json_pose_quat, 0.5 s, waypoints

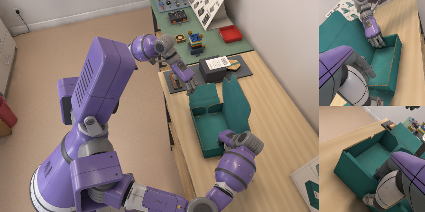R 558 -130 899, 0 1 -100, -6 100 1, 6, tips 17 35 124, 21 58 126, 4 55 125, -12 51 121. L 499 148 1027, 2 -5 -100, -43 90 -5, 41, tips 15 -19 125, 21 -75 125, 4 -75 125, -12 -76 122. Base. Camera 200 -595 1898, 15 62 -77, 93 -34 -10
{"right": {"position": [0.558, -0.130, 0.899], "rotation": [0.002, -0.029, 1.000, 0.003], "gripper": 0.006, "thumb": [0.017, 0.035, 0.124], "index": [0.021, 0.058, 0.126], "middle": [0.004, 0.055, 0.125], "ring": [-0.012, 0.051, 0.121]}, "left": {"position": [0.499, 0.148, 1.027], "rotation": [0.003, -0.222, 0.975, -0.025], "gripper": 0.041, "thumb": [0.015, -0.019, 0.125], "index": [0.021, -0.075, 0.125], "middle": [0.004, -0.075, 0.125], "ring": [-0.012, -0.076, 0.122]}, "base": [0.000, 0.000, 0.000]}

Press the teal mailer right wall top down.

{"right": {"position": [0.556, -0.119, 0.954], "rotation": [0.002, 0.080, 0.997, -0.001], "gripper": 0.025, "thumb": [0.015, 0.024, 0.123], "index": [0.021, 0.070, 0.125], "middle": [0.004, 0.068, 0.125], "ring": [-0.013, 0.066, 0.122]}, "left": {"position": [0.543, 0.249, 0.991], "rotation": [0.000, -0.041, 0.997, -0.061], "gripper": 0.040, "index": [0.021, -0.074, 0.125]}}
